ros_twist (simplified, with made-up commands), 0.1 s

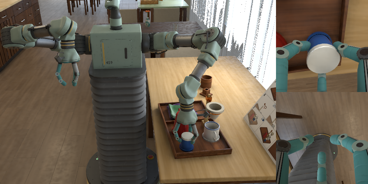R 423 -190 339, 25 0 -97, -70 -70 -18, 38, tips 0 -27 147, 23 13 146, -23 13 147. L 499 332 65, 16 5 -99, 83 54 16, 49, tips 0 32 146, 28 -16 147, -29 -17 147. Base. Camera 1552 88 883, -88 1 -47, 3 100 -2

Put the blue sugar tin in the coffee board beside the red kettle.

right_twist: {linear: {x: 0.000, y: 0.000, z: 0.000}, angular: {x: 0.00, y: 0.00, z: 0.00}}
right_gripper: {position: 0.038}
right_thumb: {thumb_x: 0.000, thumb_y: 0.000, thumb_z: 0.000}
right_index: {index_x: 0.000, index_y: 0.000, index_z: 0.000}
right_middle: {middle_x: 0.000, middle_y: 0.000, middle_z: 0.000}
left_twist: {linear: {x: 0.007, y: 0.004, z: -0.024}, angular: {x: 0.00, y: 0.00, z: 0.00}}
left_gripper: {position: 0.034}
left_thumb: {thumb_x: 0.000, thumb_y: 0.010, thumb_z: 0.001}
left_index: {index_x: 0.000, index_y: 0.000, index_z: 0.000}
left_middle: {middle_x: -0.010, middle_y: 0.012, middle_z: -0.009}
cmd_vel: {linear: {x: 0.000, y: 0.000}, angular: {z: 0.00}}
